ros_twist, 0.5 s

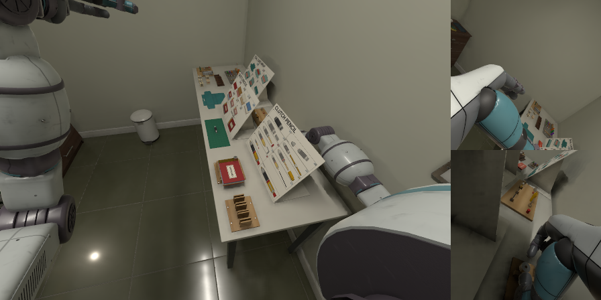R 626 -680 16, 8 -2 -100, 97 -24 8, 18, tips 24 32 133, 26 85 135, 9 55 93. L 716 18 692, 47 -83 -30, -86 -51 4, 119, tips 21 14 152, 30 -130 154, 6 -130 154. Base. Head -22 46. Camera 104 -30 748, 64 -26 -72, -38 -93 0

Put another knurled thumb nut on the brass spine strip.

right_twist: {linear: {x: 0.000, y: 0.000, z: 0.000}, angular: {x: 0.00, y: 0.00, z: 0.00}}
right_gripper: {position: 0.012}
right_thumb: {thumb_x: 0.000, thumb_y: 0.011, thumb_z: -0.001}
right_index: {index_x: 0.000, index_y: -0.010, index_z: 0.000}
right_middle: {middle_x: 0.000, middle_y: 0.000, middle_z: 0.000}
left_twist: {linear: {x: 0.000, y: 0.000, z: 0.000}, angular: {x: 0.00, y: 0.00, z: 0.00}}
left_gripper: {position: 0.119}
left_thumb: {thumb_x: 0.000, thumb_y: 0.000, thumb_z: 0.000}
left_index: {index_x: 0.000, index_y: 0.000, index_z: 0.000}
left_middle: {middle_x: 0.000, middle_y: 0.000, middle_z: 0.000}
cmd_vel: {linear: {x: 0.000, y: 0.000}, angular: {z: 0.000}}
head: {pan: 0.00, tilt: 0.00}
